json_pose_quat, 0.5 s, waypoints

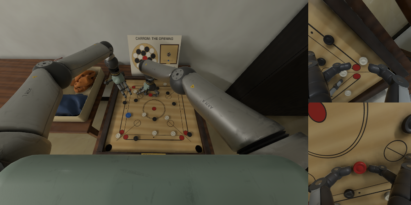R 632 30 1, -1 0 -100, 27 96 0, 37, tips 0 -28 129, 23 103 129, 0 26 131, -23 103 129. L 659 257 60, 0 1 -100, 77 63 1, 37, tips 0 28 129, 23 -103 129, 0 -26 131, -23 -103 129. Base. Head 0 57. Camera 127 2 677, 54 0 -84, 0 -100 0
{"right": {"position": [0.632, 0.030, 0.001], "rotation": [0.004, -0.137, -0.991, -0.001], "gripper": 0.037, "thumb": [0.000, -0.028, 0.129], "index": [0.023, 0.103, 0.129], "middle": [0.000, 0.026, 0.131], "ring": [-0.023, 0.103, 0.129]}, "left": {"position": [0.659, 0.257, 0.060], "rotation": [0.000, -0.429, -0.903, -0.005], "gripper": 0.037, "thumb": [0.000, 0.028, 0.129], "index": [0.023, -0.103, 0.129], "middle": [0.000, -0.026, 0.131], "ring": [-0.023, -0.103, 0.129]}, "base": [0.000, 0.000, 0.000], "head": [0.000, 0.995]}

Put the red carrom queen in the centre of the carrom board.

{"right": {"position": [0.631, 0.032, 0.000], "rotation": [0.000, -0.137, -0.991, -0.001], "gripper": 0.027, "thumb": [0.000, -0.026, 0.128], "middle": [0.000, 0.023, 0.131]}, "left": {"position": [0.659, 0.264, 0.060]}}
